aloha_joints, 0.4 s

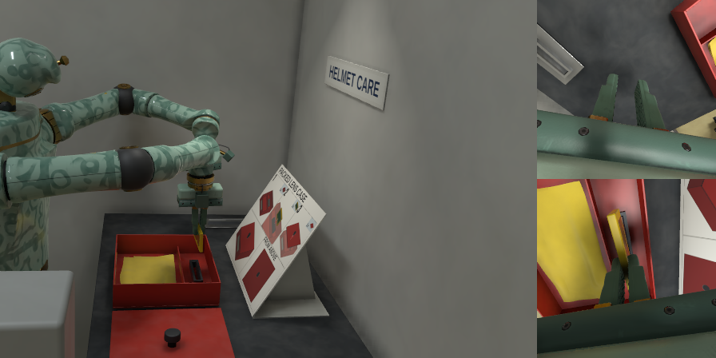R joints 105 -10 -99 59 -110 99 -63, 517 103 135, 3 4 -100, 98 18 3, 7. L joints 120 56 -115 93 -108 99 -41, 515 350 152, -1 -1 -100, -69 -73 1, 23. Torso joints 305. Base. Camera 531 -1320 704, 10 95 -28, 99 -8 9
[2.091, 0.976, -2.014, 1.615, -1.882, 1.721, -0.708, 0.21, 1.832, -0.171, -1.731, 1.024, -1.917, 1.719, -1.099, 0.06, 0.305, 0.000, 0.000, 0.000]

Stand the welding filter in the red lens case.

[2.077, 0.989, -2.020, 1.629, -1.911, 1.689, -0.688, 0.21, 1.743, -0.218, -1.785, 0.927, -1.925, 1.692, -1.103, 0.00, 0.306, 0.000, 0.000, 0.000]
